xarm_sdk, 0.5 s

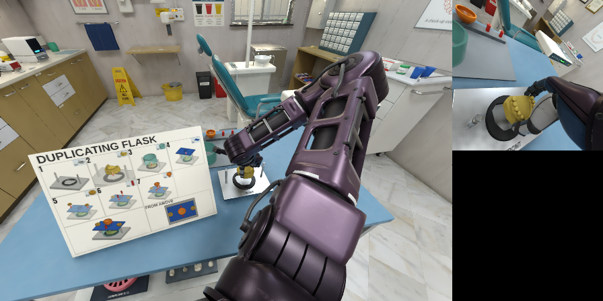R 250 -456 78, -1 0 -100, -3 -100 0, 55, tips 13 6 105, 20 72 106, 5 76 105, -9 36 47, -18 35 43. Base. Head -57 41. Camera 96 -74 529, 41 -63 -66, -84 -54 0
arm.set_servo_cartesian([250.1, -456.4, 77.7, 179.8, 0.3, -2.0])
arm.set_gripper_position(585)
arm.move_thumb(13.1, 6.2, 104.6)
arm.move_index(20.2, 72.5, 105.6)
arm.move_middle(4.8, 76.1, 105.4)
arm.move_ring(-8.6, 36.0, 47.0)
arm.move_little(-18.3, 34.7, 42.7)
base.move(0.0, 0.0, 0.0)
head.move(-57.3, 41.3)

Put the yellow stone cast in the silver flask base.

arm.set_servo_cartesian([249.7, -455.8, 66.2, 179.9, 0.2, -2.0])
arm.set_gripper_position(427)
arm.move_thumb(13.9, 28.0, 101.8)
arm.move_index(19.1, 64.2, 105.2)
arm.move_middle(5.6, 62.1, 103.4)
arm.move_ring(-8.9, 35.4, 46.8)
arm.move_little(-17.7, 33.9, 43.4)
base.move(0.1, 0.1, 0.0)
